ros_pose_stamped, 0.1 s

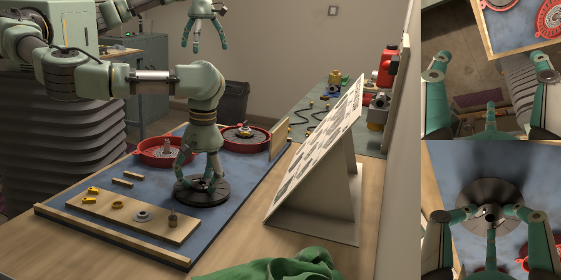R 605 -370 41, 0 0 -100, -77 64 0, 52, tips 0 -35 145, 28 17 145, -29 18 145. L 491 108 289, 0 0 -100, 0 -100 0, 142, tips 0 82 147, 71 -41 147, -71 -41 147. Base. Camera 767 -1119 452, -18 91 -37, 98 20 3
right_pose: {position: {x: 0.6048, y: -0.3696, z: 0.0411}, orientation: {x: -0.422, y: 0.906, z: -0.001, w: 0.002}}
right_gripper: {position: 0.0521}
right_thumb: {thumb_x: 0.0000, thumb_y: -0.0351, thumb_z: 0.1453}
right_index: {index_x: 0.0284, index_y: 0.0167, index_z: 0.1448}
right_middle: {middle_x: -0.0290, middle_y: 0.0178, middle_z: 0.1449}
left_pose: {position: {x: 0.4905, y: 0.1078, z: 0.2895}, orientation: {x: 1.000, y: 0.001, z: 0.000, w: 0.000}}
left_gripper: {position: 0.1421}
left_thumb: {thumb_x: 0.0000, thumb_y: 0.0820, thumb_z: 0.1466}
left_index: {index_x: 0.0711, index_y: -0.0410, index_z: 0.1465}
left_middle: {middle_x: -0.0711, middle_y: -0.0410, middle_z: 0.1465}
base: {forward: 0.0000, left: 0.0000, turn_left: 0.000}

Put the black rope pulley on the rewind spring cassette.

right_pose: {position: {x: 0.6051, y: -0.3695, z: 0.0454}, orientation: {x: -0.422, y: 0.906, z: -0.001, w: 0.001}}
right_gripper: {position: 0.0371}
right_thumb: {thumb_x: 0.0000, thumb_y: -0.0115, thumb_z: 0.1368}
right_index: {index_x: 0.0039, index_y: 0.0017, index_z: 0.1338}
right_middle: {middle_x: -0.0022, middle_y: -0.0018, middle_z: 0.1314}
left_pose: {position: {x: 0.4908, y: 0.1076, z: 0.2893}, orientation: {x: 1.000, y: 0.001, z: -0.001, w: 0.000}}
base: {forward: 0.0001, left: 0.0000, turn_left: 0.000}
